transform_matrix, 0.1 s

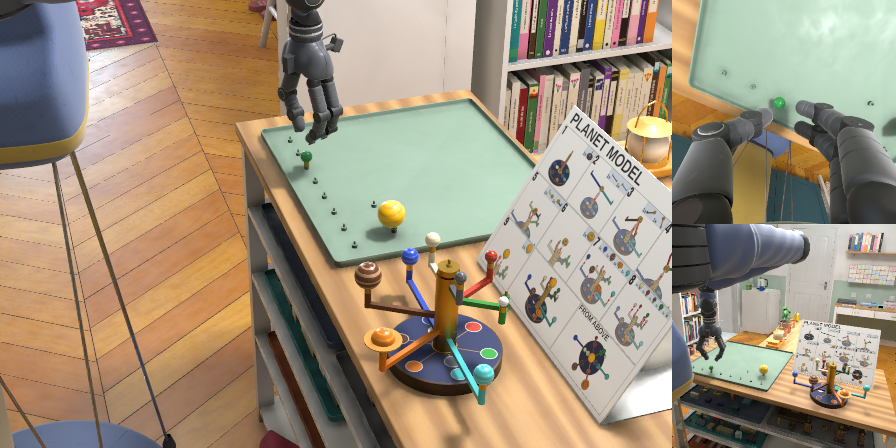R 553 160 97, 0 -1 -100, 50 -86 1, 29, tips 0 -27 177, 15 24 178, -15 26 178. Base. Camera 274 -1669 1047, 15 83 -53, 98 -18 -1
matrix: 0.864 0.503 0.001 0.553 0.503 -0.864 -0.008 0.160 -0.003 0.007 -1.000 0.097; gripper: 0.029; thumb: 0.000 -0.027 0.177; index: 0.015 0.024 0.178; middle: -0.015 0.026 0.178
base: 0.000 0.000 0.000

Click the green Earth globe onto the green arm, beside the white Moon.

matrix: 0.864 0.503 0.003 0.548 0.503 -0.864 -0.002 0.169 0.002 0.003 -1.000 0.082; index: 0.015 0.025 0.178; middle: -0.015 0.025 0.178
